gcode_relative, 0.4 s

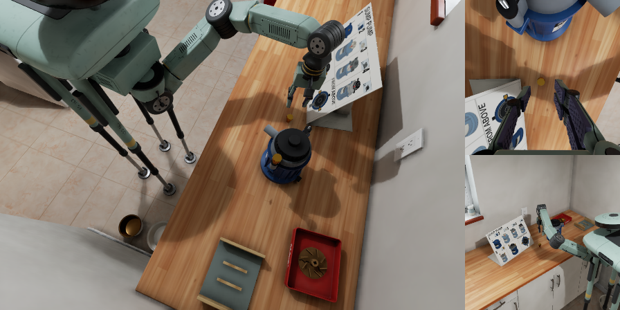R 712 200 163, 0 0 -100, -96 -29 0, 43. Base. Camera 725 -351 798, -17 37 -91, 89 46 2

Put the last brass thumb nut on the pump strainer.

G91 G1 X-1.8 Y18.7 Z-69.6 A0.0 B-0.1 C27.3 S43.2
